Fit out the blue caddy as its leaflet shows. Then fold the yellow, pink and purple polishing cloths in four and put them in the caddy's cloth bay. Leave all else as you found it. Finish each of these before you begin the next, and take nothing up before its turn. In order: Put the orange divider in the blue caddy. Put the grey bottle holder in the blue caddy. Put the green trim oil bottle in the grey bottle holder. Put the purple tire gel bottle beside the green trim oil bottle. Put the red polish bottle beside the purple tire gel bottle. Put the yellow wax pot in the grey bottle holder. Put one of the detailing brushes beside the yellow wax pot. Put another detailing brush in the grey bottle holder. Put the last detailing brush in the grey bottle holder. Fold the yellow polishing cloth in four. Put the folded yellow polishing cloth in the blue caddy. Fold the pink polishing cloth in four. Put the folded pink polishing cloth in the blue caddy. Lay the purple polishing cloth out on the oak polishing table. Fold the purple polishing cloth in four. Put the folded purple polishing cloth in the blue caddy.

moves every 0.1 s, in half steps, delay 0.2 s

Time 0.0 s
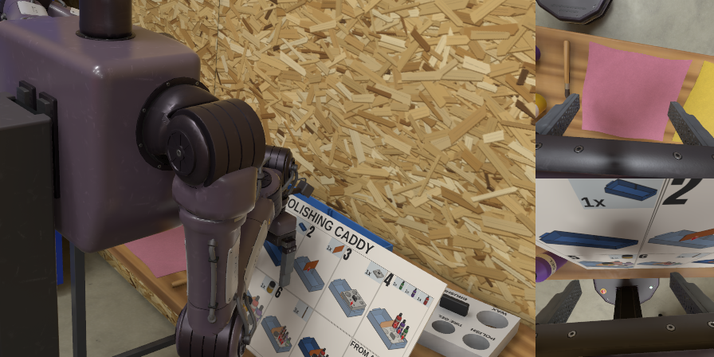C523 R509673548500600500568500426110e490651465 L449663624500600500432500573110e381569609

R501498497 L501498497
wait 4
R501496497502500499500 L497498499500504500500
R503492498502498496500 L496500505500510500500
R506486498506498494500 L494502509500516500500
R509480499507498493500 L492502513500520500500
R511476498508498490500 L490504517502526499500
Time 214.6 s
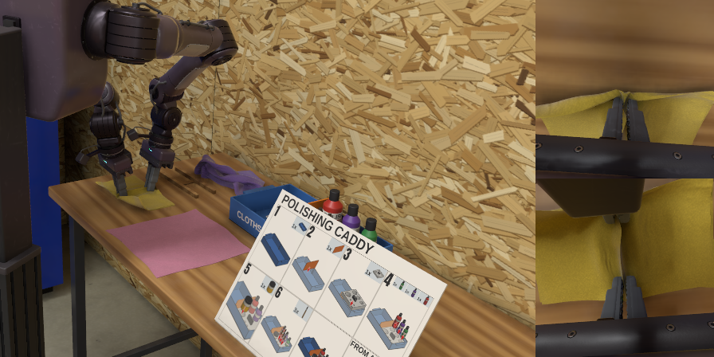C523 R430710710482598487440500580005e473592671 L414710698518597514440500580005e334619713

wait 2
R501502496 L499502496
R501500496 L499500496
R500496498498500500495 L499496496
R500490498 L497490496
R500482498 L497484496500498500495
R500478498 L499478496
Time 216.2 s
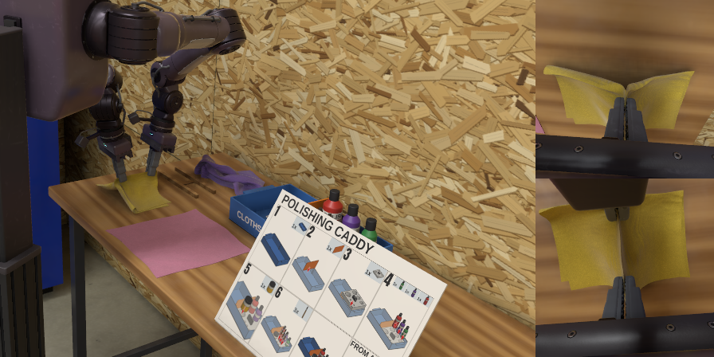C523 R430695711482597486439500579002e478583669 L414696698518598513439500579002e333614716

R500454498 L499454496e513458520
R500452498 L498452498e513452520
R500450498 L498450498e513448520
R500450498 L497450496e513444518
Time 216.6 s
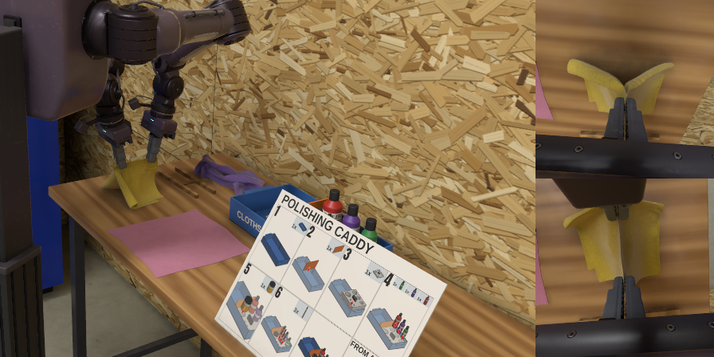C523 R430685710482597486439500579002e480577668 L414685698518597513439501579002e336606720

R500454498 L497456496e512446514
R500460498 L498462498e510450511
R500472498 L500470498e509462507
R500480498 L499480496e505472505
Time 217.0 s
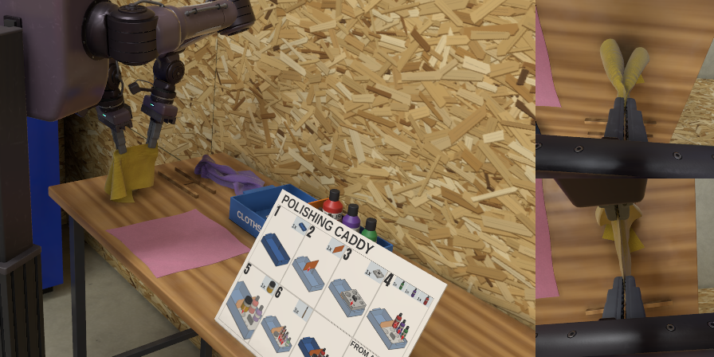C523 R431676710482597486439500579002e482572666 L414676698518597513439500580002e338596722

R500488498 L498490498
L498496498
hold
hold
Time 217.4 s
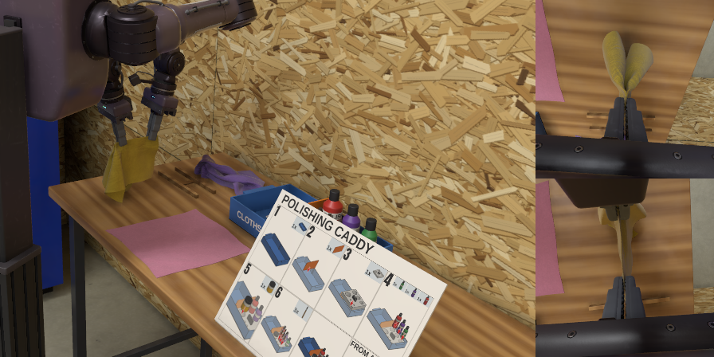C523 R431671710481597486439500579002e482570665 L414672698518598513439500580002e339590724

hold
hold
hold
hold
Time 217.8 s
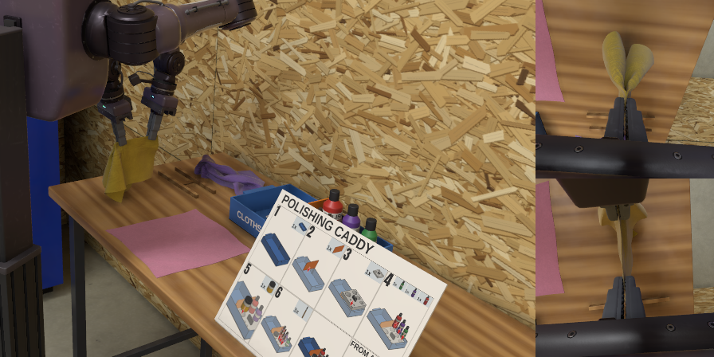C523 R431671710482597486439500579002e482570666 L414672698518598513439501580002e339590724

hold
hold
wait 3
B500499497
B499495488
